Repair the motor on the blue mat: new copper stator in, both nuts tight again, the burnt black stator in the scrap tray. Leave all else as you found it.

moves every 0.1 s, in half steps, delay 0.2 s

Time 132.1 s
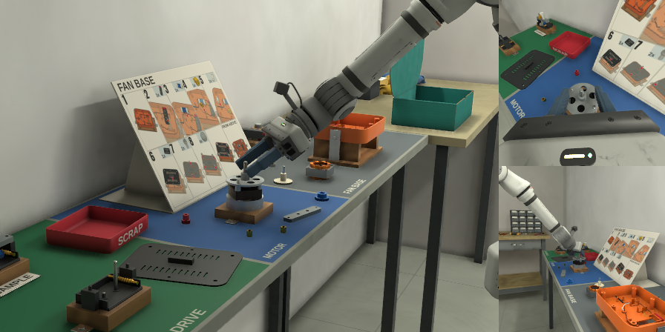C515 R500602613423557472466500594036e615506621

hold
R500500500500500500474
hold
hold
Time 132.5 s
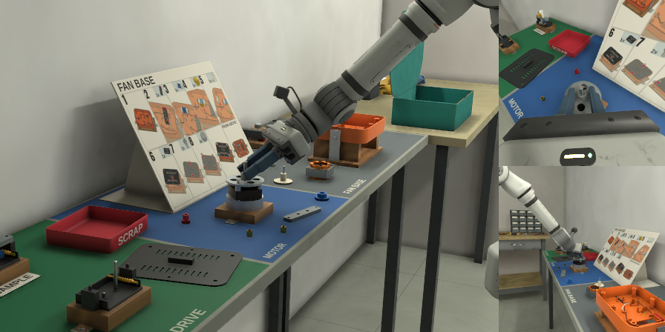C515 R500602613423557472466500594026e614506621

hold
hold
hold
hold
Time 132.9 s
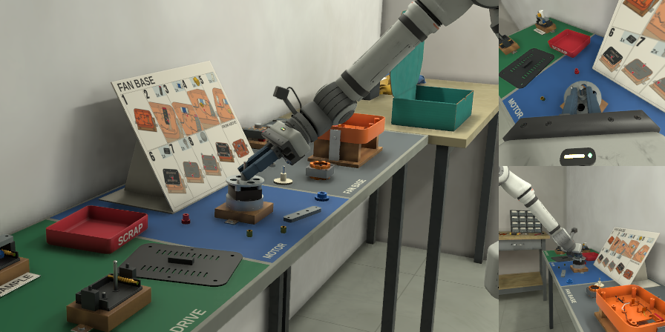C515 R500602613423557472466500594016e614506621

hold
R500488500
R500478500
R502472501
R502470501
R500462500
R502456501
